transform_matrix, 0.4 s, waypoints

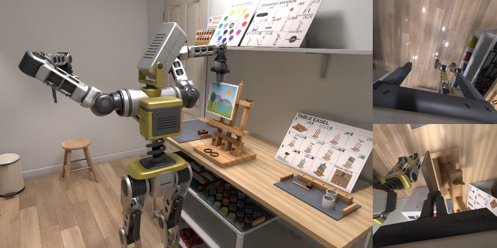R 102 -466 407, -26 18 -95, -2 -98 -18, 8. L 381 315 330, 0 0 -100, 0 -100 0, 110. Base. Camera -1054 490 612, 81 -51 -29, -53 -85 3
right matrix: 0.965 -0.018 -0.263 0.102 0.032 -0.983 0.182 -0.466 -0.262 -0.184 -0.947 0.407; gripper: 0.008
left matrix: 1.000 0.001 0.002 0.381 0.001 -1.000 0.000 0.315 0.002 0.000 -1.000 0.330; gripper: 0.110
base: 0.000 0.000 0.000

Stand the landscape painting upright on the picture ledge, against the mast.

right matrix: 0.963 -0.018 -0.267 0.103 0.032 -0.983 0.183 -0.466 -0.266 -0.185 -0.946 0.408; gripper: 0.000
left matrix: 1.000 0.001 0.001 0.382 0.001 -1.000 0.000 0.315 0.001 0.000 -1.000 0.329
base: -0.062 0.000 -0.004
